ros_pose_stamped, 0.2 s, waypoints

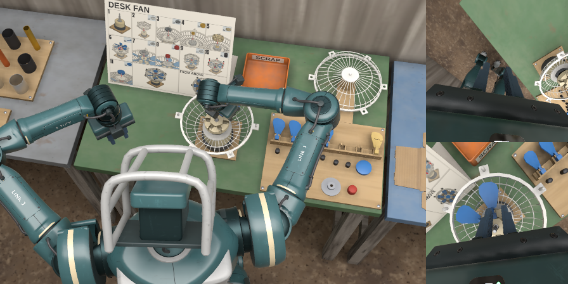R 482 -192 148, 22 -25 -94, -75 -67 0, 18. L 407 126 228, 1 0 -100, 33 -94 0, 29. Base. Camera -296 -85 1574, 43 -3 -90, -15 -99 -4
right_pose: {position: {x: 0.4819, y: -0.1917, z: 0.1478}, orientation: {x: 0.899, y: -0.404, z: 0.155, w: 0.067}}
right_gripper: {position: 0.0182}
left_pose: {position: {x: 0.4067, y: 0.1261, z: 0.2279}, orientation: {x: -0.986, y: -0.169, z: -0.004, w: 0.002}}
left_gripper: {position: 0.0292}
base: {forward: 0.0000, left: 0.0000, turn_left: 0.000}

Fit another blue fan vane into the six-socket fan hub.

right_pose: {position: {x: 0.4478, y: -0.2901, z: 0.1522}, orientation: {x: 0.929, y: -0.332, z: 0.155, w: 0.053}}
left_pose: {position: {x: 0.4066, y: 0.1252, z: 0.2279}, orientation: {x: -0.986, y: -0.168, z: -0.005, w: -0.002}}
base: {forward: -0.0001, left: 0.0003, turn_left: 0.000}
